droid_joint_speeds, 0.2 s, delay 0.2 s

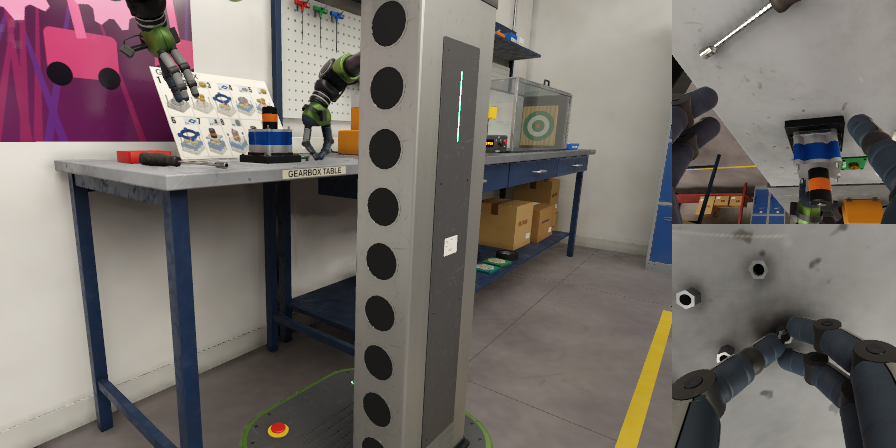R joints 11 -11 90 35 -76 84, 395 -234 868, 5 -13 -99, -24 -96 11, 0, tips 0 -8 145, 12 11 147, -12 2 144. L joints 14 -16 114 36 -72 156, 400 188 1012, -10 -36 -93, 97 -26 0, 91, tips 0 55 146, 12 -53 146, -12 -53 146. Torso joints 834. Base. Camera -528 671 918, 67 -72 -20, -73 -68 1

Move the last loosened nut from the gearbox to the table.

[0.00, 0.00, 0.00, 0.00, 0.00, 0.00, 0.95, 0.000, -0.017, -0.001, 0.000, 0.016, -0.002, 0.000, 0.017, 0.000, 0.00, 0.00, 0.00, 0.00, 0.00, 0.00, 0.57, 0.000, -0.031, -0.002, 0.000, 0.018, 0.000, 0.000, 0.018, 0.000, 0.000, 0.000, 0.000, 0.00]
